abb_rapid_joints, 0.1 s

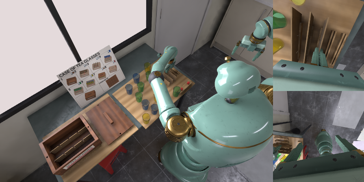R joints 144 78 -102 122 -122 145 -142, 341 -361 317, 1 0 -100, -74 -67 -1, 110. L joints 95 -2 -100 49 122 -96 101, 586 3 58, 0 0 -100, 37 -93 0, 2. Torso joints 303. Base. Camera -91 465 1066, 50 -14 -85, -35 -94 -5
T_ROB_R: MoveAbsJ [143.6,77.7,-101.6,121.8,-122.0,145.3,-142.0], vmax, fine, tool0;
T_ROB_R: g_MoveTo 110.0;
T_ROB_L: MoveAbsJ [94.6,-1.6,-100.1,49.2,122.3,-95.8,101.3], vmax, fine, tool0;
T_ROB_L: g_MoveTo 1.9;
Set_torso [303.1];
Set_base [0.0,0.0,0.0];

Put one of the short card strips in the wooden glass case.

T_ROB_L: MoveAbsJ [95.9,-1.3,-99.6,49.9,123.5,-97.2,102.2], vmax, fine, tool0;
T_ROB_L: g_MoveTo 0.0;
Set_base [0.0,-0.1,0.0];
